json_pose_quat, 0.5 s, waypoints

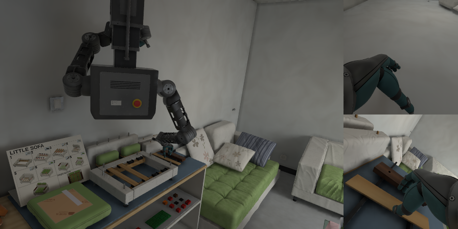R 423 -423 67, 4 -6 -100, 59 -81 7, 46, tips 15 16 124, 24 77 125, 6 78 126, -10 40 66. L 529 -138 911, 67 51 -54, -71 65 -27, 96, tips 15 12 123, 21 -106 124, 4 -106 125, -13 -107 122. Base. Camera -1219 129 864, 92 -31 -25, -30 -95 9
{"right": {"position": [0.423, -0.423, 0.067], "rotation": [0.036, 0.950, 0.310, 0.012], "gripper": 0.046, "thumb": [0.015, 0.016, 0.124], "index": [0.024, 0.077, 0.125], "middle": [0.006, 0.078, 0.126], "ring": [-0.010, 0.040, 0.066]}, "left": {"position": [0.529, -0.138, 0.911], "rotation": [0.472, -0.413, 0.775, 0.077], "gripper": 0.096, "thumb": [0.015, 0.012, 0.123], "index": [0.021, -0.106, 0.124], "middle": [0.004, -0.106, 0.125], "ring": [-0.013, -0.107, 0.122]}, "base": [0.000, 0.000, 0.000]}

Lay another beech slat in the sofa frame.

{"right": {"position": [0.420, -0.417, 0.065], "rotation": [-0.003, 0.950, 0.312, -0.004], "middle": [0.006, 0.077, 0.126]}, "left": {"position": [0.529, -0.138, 0.912]}}
